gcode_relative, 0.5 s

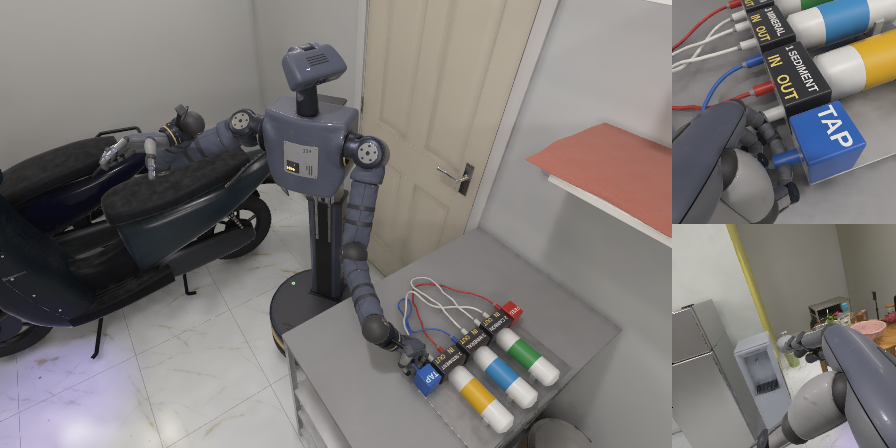R 494 -315 499, 88 17 -43, 34 -87 35, 96, tips 15 -12 123, 21 106 124, 4 106 125, -13 107 122, -28 104 102. L 508 522 22, 30 31 -90, 83 -54 9, 1, tips 17 -35 106, 18 -58 107, 6 -44 65, -10 -41 58, -22 -41 53. Camera 1071 480 1058, -69 -26 -67, -36 93 1

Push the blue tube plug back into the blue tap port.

T1 G91 G1 X-0.2 Y-0.3 Z0.0
T2 G91 G1 X2.7 Y4.2 Z0.4 A-0.2 B0.1 C4.0 S0.0
T2 M100 (middle) 0.0 -1.0 -1.5
T2 M100 (ring) 0.0 -0.8 -1.5
T2 M100 (little) -0.3 -0.8 -1.8
